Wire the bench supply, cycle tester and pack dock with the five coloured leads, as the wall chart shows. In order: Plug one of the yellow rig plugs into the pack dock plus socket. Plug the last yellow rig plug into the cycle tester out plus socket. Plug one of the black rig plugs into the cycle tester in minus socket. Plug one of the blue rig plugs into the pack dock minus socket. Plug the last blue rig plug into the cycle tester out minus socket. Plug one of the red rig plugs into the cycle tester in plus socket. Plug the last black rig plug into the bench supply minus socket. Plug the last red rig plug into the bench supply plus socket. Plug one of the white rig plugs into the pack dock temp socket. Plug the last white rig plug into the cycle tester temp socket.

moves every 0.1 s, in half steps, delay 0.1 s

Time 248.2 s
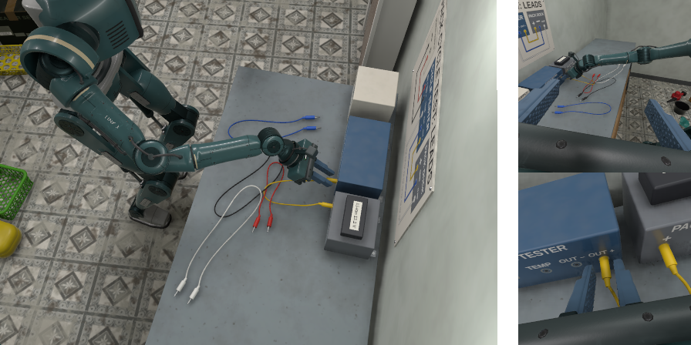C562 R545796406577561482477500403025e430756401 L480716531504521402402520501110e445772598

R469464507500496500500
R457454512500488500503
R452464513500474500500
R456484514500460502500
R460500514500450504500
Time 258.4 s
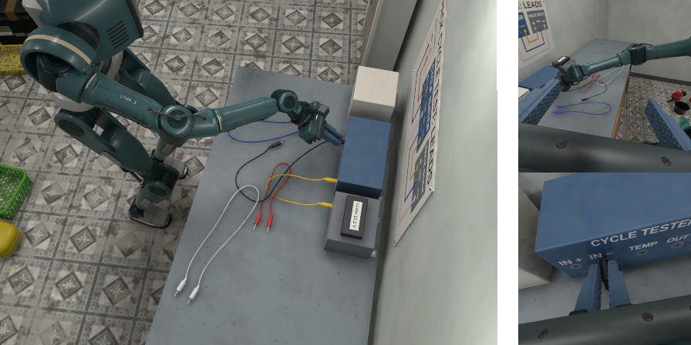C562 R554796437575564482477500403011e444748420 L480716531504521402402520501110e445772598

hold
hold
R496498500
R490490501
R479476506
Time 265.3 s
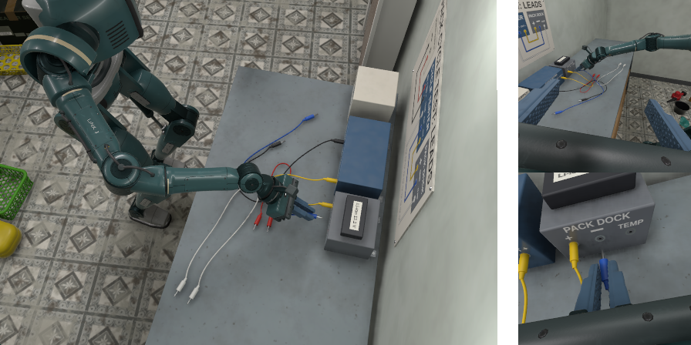C562 R531796379575564482477500403011e417744382 L480716531504521402402520501110e445772598

R519498496
R519500496
R517500496
R514500497
hold
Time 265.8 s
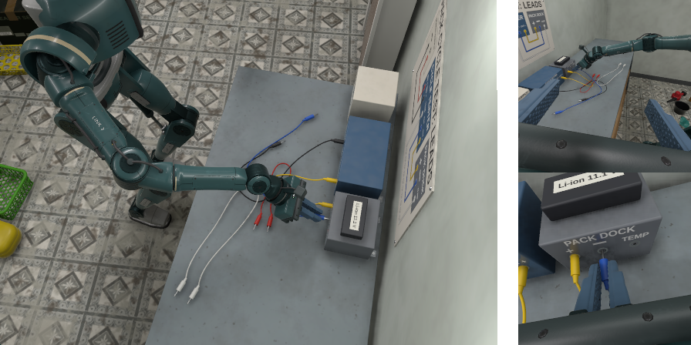C562 R536796378575564482477500403011e421744386 L480716531504521402402520501110e445772598

hold
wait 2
R506500499
R510500499
R516500498
R521500496
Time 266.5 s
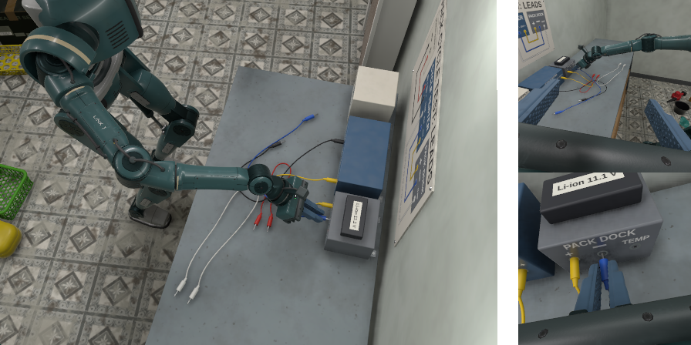C562 R537796377574564482477500403011e424744388 L480716531504521402402520501110e445772598

R518500498
R519500496
R516500498500500498500
hold
hold
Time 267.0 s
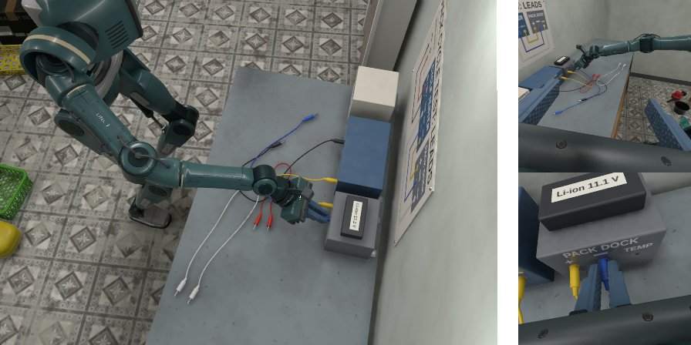C562 R539796377574565482477500403011e426743390 L480716531504521402402520501110e445772598

R508498501
R504498500
R500498502
R498498502e497492494
Re498492496
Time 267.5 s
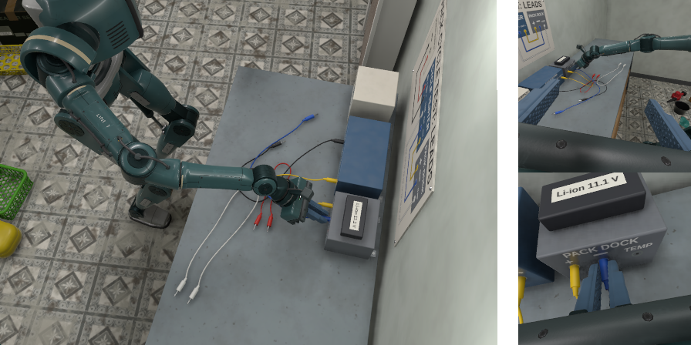C562 R539796377574565482477500403011e425743389 L480716531504521402402520501110e445772598

hold
hold
R498498502500500500514
hold
hold
hold
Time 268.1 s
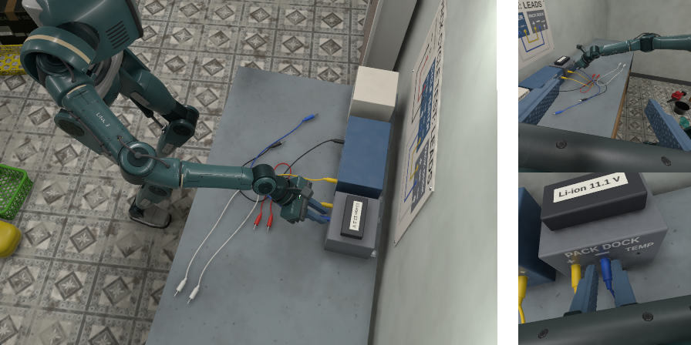C562 R539796377574564482477500403025e425742389 L480716531504521402402520501110e445772598

R496496502
R488486503
R477470508
R464456516500498500500
R462456534500492500504
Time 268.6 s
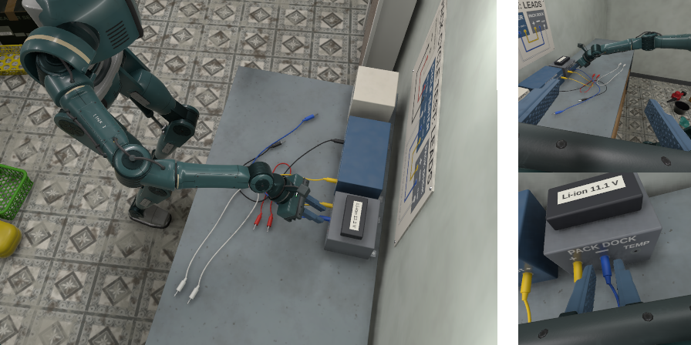C562 R536793378574564482477500403025e422741386 L480716531504521402402520501110e445772598

R472472557502486500500
R483490585502480498500
R489506607500474498500
R492512620500470498500
R491514624500468498500e511506509
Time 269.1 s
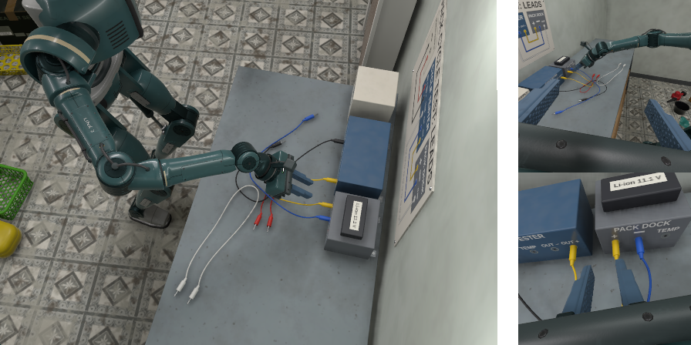C562 R529787400577564496494500400029e416740381 L480716531503521402402520501110e445772598

R491514626500468498500
R489514624500468500500
R489514624500468500500
R489514624500468498500e526510523
R490514616500472498500e528508525
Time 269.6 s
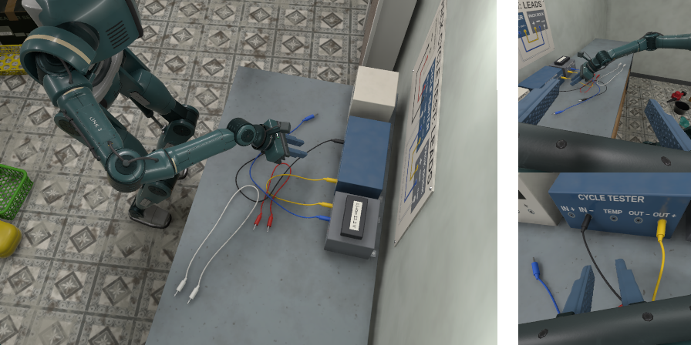C562 R526791434576562519524500403029e421743386 L480716531504521402402520501110e445772598

R492510602500474498500
R492508578500480500500
R495506550502488500500
R497504526502492500500
R499502510
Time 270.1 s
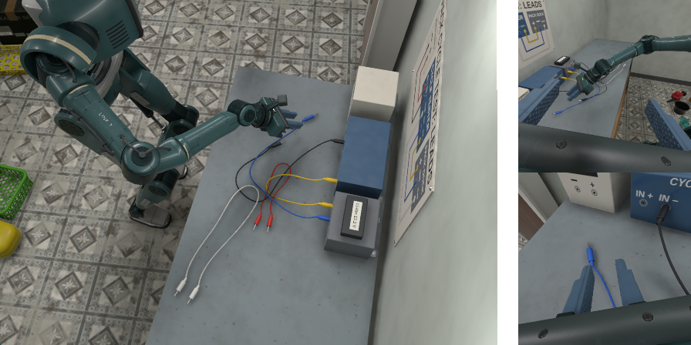C562 R524793454572562532541500409029e426745391 L480716531504521402402520501110e445772598

R500498502
hold
hold
R506504503
R511510509
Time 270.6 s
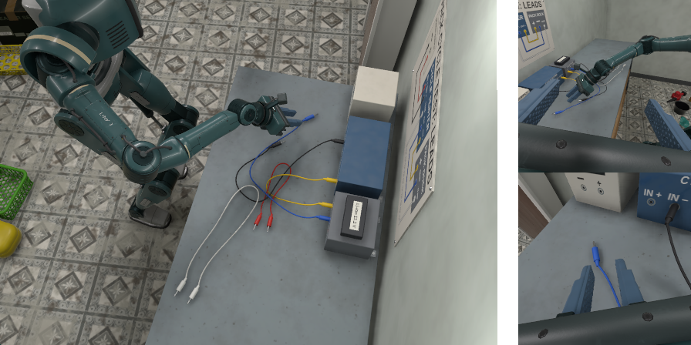C562 R524793456571561534542501409029e426745391 L480716531504521402402520501110e445772598

R520520522498498500500
R529526531498496500500
R535532536500496500500
R535534534500496500500
R526532525e523504534
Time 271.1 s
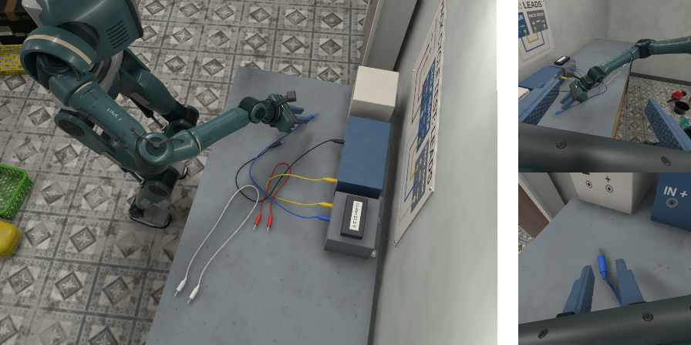C562 R531799463570562535545500411029e432748399 L480716531504521402402520501110e445772598

R515528514
R510522505
R506518503
hold
R500504502
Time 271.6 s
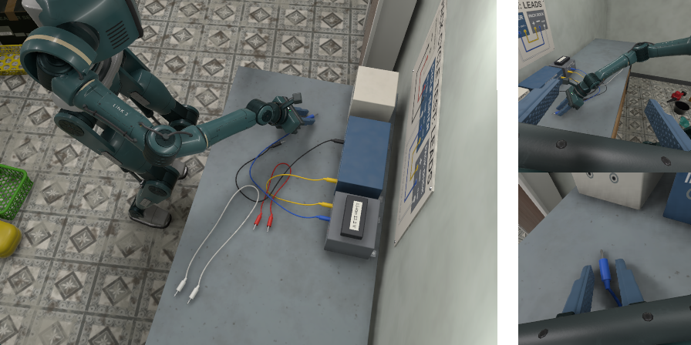C562 R534806466570561536545500411029e436750406 L480716531504521402402520501110e445772598

R500504500500500500471
hold
hold
R502502496498500500500
hold
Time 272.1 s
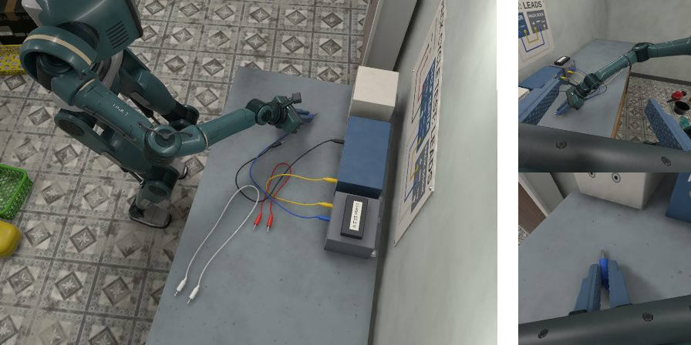C562 R534806466570561536546500411011e436750406 L480716531504521402402520501110e445772598

hold
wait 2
R500492496
R499478492
R497454486500502500500
R497436474500506500500
